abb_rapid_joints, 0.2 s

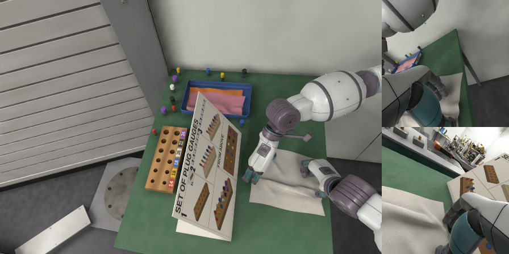R joints 63 5 -43 45 57 -55 -39, 883 40 21, 5 -1 -100, 57 82 3, 54, tips 21 21 153, 30 95 155, 6 95 154. L joints 69 38 -80 86 84 -46 -36, 695 75 22, 5 3 -100, -28 96 2, 53, tips 23 -22 154, 30 -95 155, 6 -95 155. Torso joints 554. Base. Camera 968 414 945, 17 -51 -84, -98 -11 -14
T_ROB_R: MoveAbsJ [63.5,5.3,-43.0,45.1,56.6,-54.9,-38.7], vmax, fine, tool0;
T_ROB_R: g_MoveTo 54.1;
T_ROB_R: Set_thumb [21.4,20.6,153.1];
T_ROB_R: Set_index [30.3,95.2,155.2];
T_ROB_R: Set_middle [5.6,95.0,154.5];
T_ROB_L: MoveAbsJ [69.0,38.3,-79.9,85.7,84.2,-45.9,-35.9], vmax, fine, tool0;
T_ROB_L: g_MoveTo 52.7;
T_ROB_L: Set_thumb [23.0,-21.7,153.9];
T_ROB_L: Set_index [30.0,-94.9,155.1];
T_ROB_L: Set_middle [6.1,-94.9,154.5];
Set_torso [554.5];
Set_base [0.0,0.0,0.0];

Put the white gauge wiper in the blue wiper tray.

T_ROB_R: MoveAbsJ [62.3,5.9,-40.8,45.9,59.6,-53.8,-41.1], vmax, fine, tool0;
T_ROB_R: g_MoveTo 53.6;
T_ROB_R: Set_thumb [21.1,21.3,153.2];
T_ROB_R: Set_index [29.8,96.0,154.7];
T_ROB_R: Set_middle [5.6,94.9,154.7];
T_ROB_L: MoveAbsJ [70.6,37.7,-81.7,86.6,79.6,-47.8,-31.7], vmax, fine, tool0;
T_ROB_L: g_MoveTo 52.5;
T_ROB_L: Set_thumb [24.7,-22.5,154.0];
T_ROB_L: Set_index [30.6,-95.2,155.4];
T_ROB_L: Set_middle [6.1,-95.1,154.3];
Set_base [0.0,0.1,0.0];
